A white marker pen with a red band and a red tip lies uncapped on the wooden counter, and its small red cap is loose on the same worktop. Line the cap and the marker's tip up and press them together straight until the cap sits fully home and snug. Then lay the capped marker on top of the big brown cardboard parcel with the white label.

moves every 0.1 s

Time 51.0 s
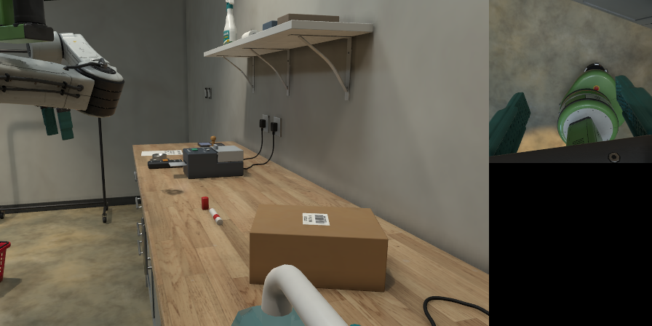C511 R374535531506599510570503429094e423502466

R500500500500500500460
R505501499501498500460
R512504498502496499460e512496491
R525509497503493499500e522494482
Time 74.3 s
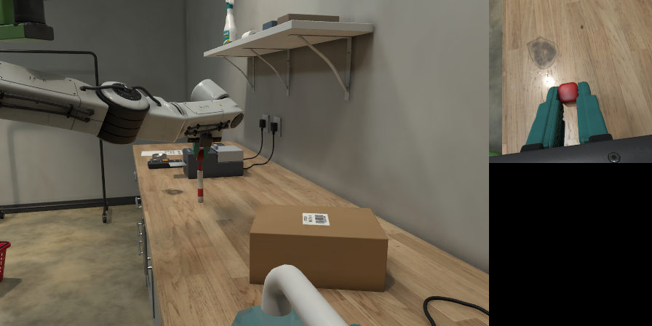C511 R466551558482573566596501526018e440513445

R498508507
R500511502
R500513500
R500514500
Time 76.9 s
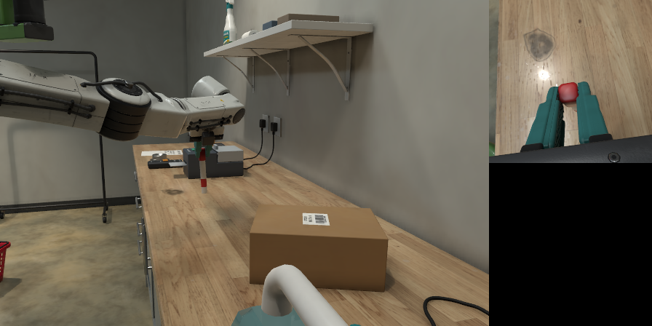C511 R468551554484577562595494532018e442511443

R518496461493489487500
R518496460492489487500
R519496460492488487500e514493476
R519496460492488487500e512495474
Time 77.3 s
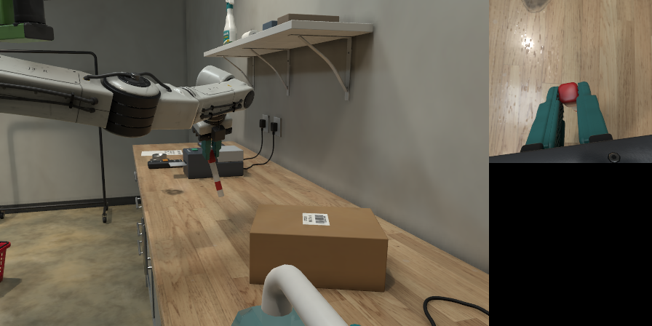C511 R476549537491585551585480548018e449508432

R519497459492488486500
R519497459492489486500
R519498460492489486500
R519498460491488486500
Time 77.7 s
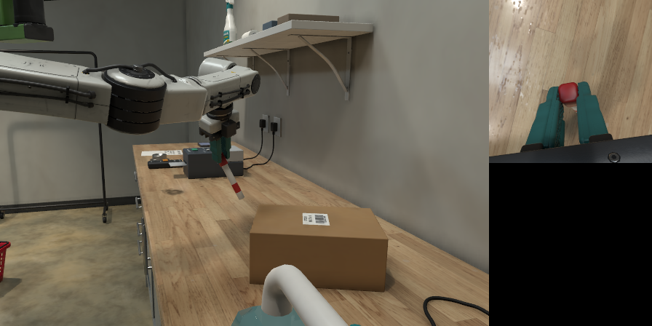C511 R485548520502591541571470564018e455505419

R519498460491488486500
R518498460492489487500
R519499459492489487500
R519499459492489486500
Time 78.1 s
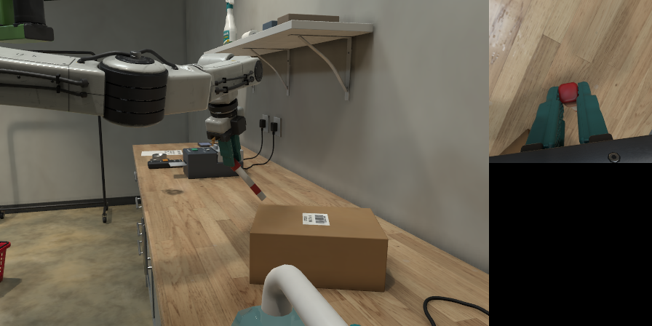C511 R493548503515594531552466579018e458501407

R518500460492488486500
R519500460492488486500e502497467
R519501460492489487500
R519501460492489487500
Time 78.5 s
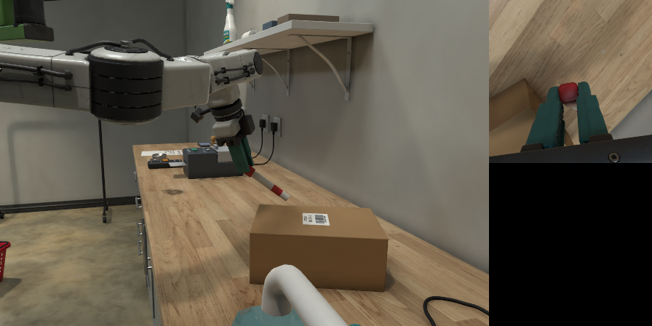C511 R501548485530592524530467590018e459499392

R518501460492489486500
R518502459492489486500
R519502459492489486500
R519502460492489487500
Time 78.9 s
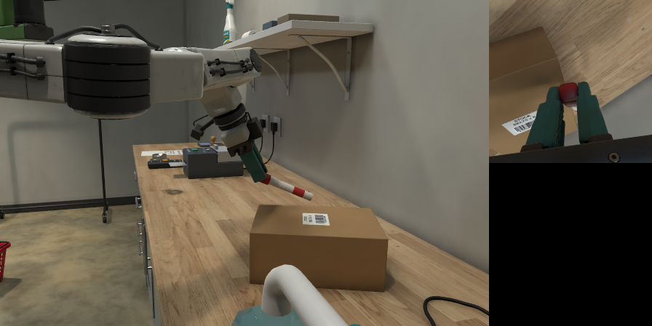C511 R510549468545587520508474596018e458496377

R519503460492488487500
R519503460492488486500
R518504460493489486500
R517506463493489486500e488503468
